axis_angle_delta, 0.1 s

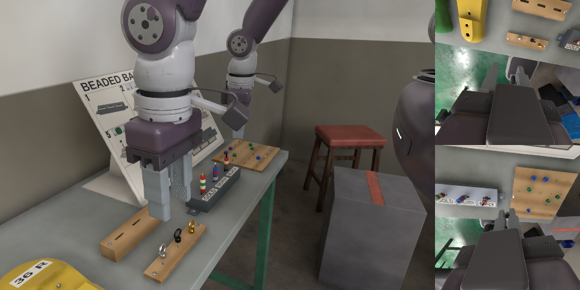R 484 -124 111, 1 -1 -100, 27 -96 1, 10. L 416 269 159, 1 0 -100, 0 -100 0, 40. Base. Camera 206 539 389, 42 -82 -40, -89 -46 1

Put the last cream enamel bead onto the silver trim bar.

right position: 0.2 5.3 -0.1; rotation: 0.08 0.03 -1.00 5.8; gripper: 0.0
left position: 0.0 0.0 0.0
base: 0.0 0.0 0.0
